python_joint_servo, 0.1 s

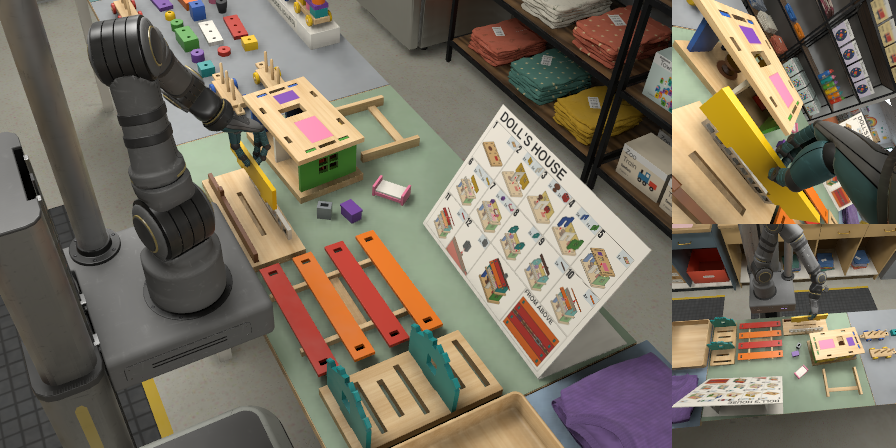R joints -106 13 -40 130 -45 46 96, 277 255 148, 0 -24 -97, 100 1 0, 5, tips 13 30 104, 20 47 106, 5 48 105. Torso joints 578. Base. Camera -86 -856 1103, 32 64 -70, 90 -44 0
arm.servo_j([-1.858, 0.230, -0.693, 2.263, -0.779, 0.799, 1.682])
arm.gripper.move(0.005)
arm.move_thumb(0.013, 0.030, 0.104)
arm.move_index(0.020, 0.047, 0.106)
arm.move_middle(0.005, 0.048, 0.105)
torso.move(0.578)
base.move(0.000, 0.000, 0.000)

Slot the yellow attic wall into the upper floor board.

arm.servo_j([-1.725, 0.268, -0.695, 2.024, -0.666, 0.862, 1.393])
arm.gripper.move(0.000)
arm.move_thumb(0.013, 0.036, 0.102)
arm.move_index(0.019, 0.044, 0.105)
arm.move_middle(0.005, 0.046, 0.104)
